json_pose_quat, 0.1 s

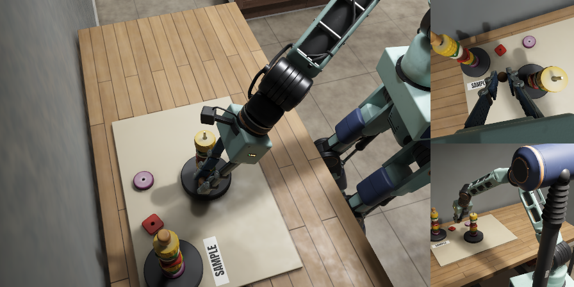R 639 268 171, 50 9 -86, 18 -98 0, 22. Base. Camera 660 651 844, -6 -57 -82, -99 11 0
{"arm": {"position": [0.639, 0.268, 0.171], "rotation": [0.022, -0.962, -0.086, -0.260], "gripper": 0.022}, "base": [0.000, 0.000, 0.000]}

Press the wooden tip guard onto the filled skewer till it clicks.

{"arm": {"position": [0.636, 0.235, 0.213], "rotation": [0.021, -0.962, -0.086, -0.258], "gripper": 0.001}}
